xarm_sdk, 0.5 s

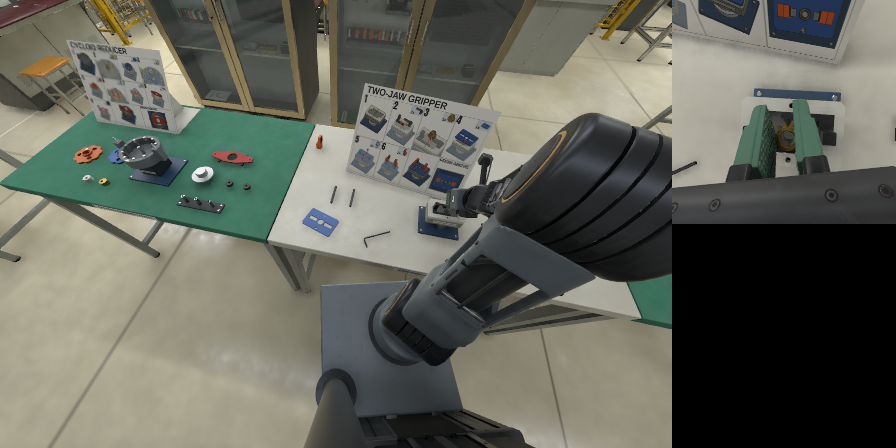R 391 -207 133, 64 -4 -77, -6 -100 0, 18. Base. Camera 7 163 661, 51 -3 -86, -5 -100 0
arm.set_servo_cartesian([390.9, -207.4, 132.8, -179.9, -39.6, -3.7])
arm.set_gripper_position(161)
base.move(0.0, 0.0, 0.0)

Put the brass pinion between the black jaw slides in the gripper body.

arm.set_servo_cartesian([391.1, -207.6, 116.4, -179.9, -39.6, -3.2])
arm.set_gripper_position(0)
